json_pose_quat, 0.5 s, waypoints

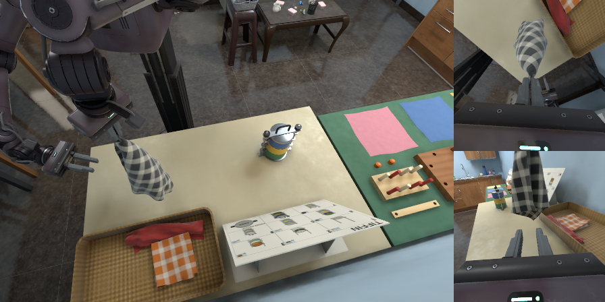R 472 -71 197, 3 98 -21, 100 -3 0, 24. L 479 113 418, -9 -22 -97, 90 -43 1, 3. Base. Camera 746 410 844, -50 -5 -86, -11 99 1
{"right": {"position": [0.472, -0.071, 0.197], "rotation": [0.439, -0.556, -0.542, -0.452], "gripper": 0.024}, "left": {"position": [0.479, 0.113, 0.418], "rotation": [0.067, 0.839, 0.532, -0.097], "gripper": 0.003}, "base": [0.000, 0.000, 0.000]}

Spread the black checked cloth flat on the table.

{"right": {"position": [0.476, -0.070, 0.198], "rotation": [0.445, -0.550, -0.548, -0.446]}, "left": {"position": [0.476, 0.115, 0.417], "rotation": [0.048, 0.883, 0.461, -0.073], "gripper": 0.000}, "base": [0.000, 0.000, -0.001]}
